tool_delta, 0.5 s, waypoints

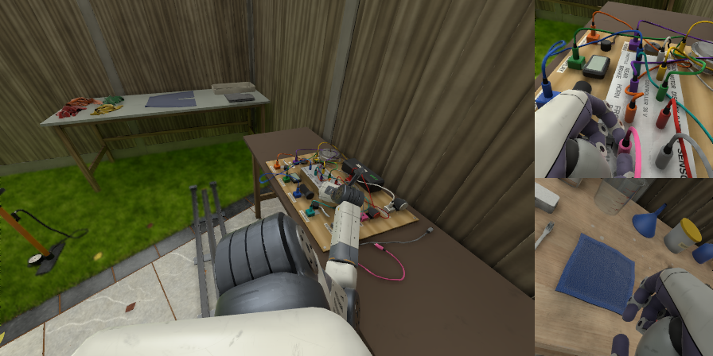R 382 366 -526, 0 100 0, 100 0 9, 6, tips 18 32 106, 18 62 108, 7 44 74, -10 40 66, -22 39 59. L 288 574 673, 47 74 48, 71 0 -70, 2, tips 17 -35 106, 20 -58 109, 6 -45 62, -10 -43 55, -22 -42 50. Base. Head 85 36. Camera 1430, 0 59 81, 100 0 0

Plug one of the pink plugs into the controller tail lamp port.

R500500500500500500501t500500500i500500500m500500500r500500500l500500500 L501500500500500500504t500504501i499497500m500500500r500500500l501500500 B500500500
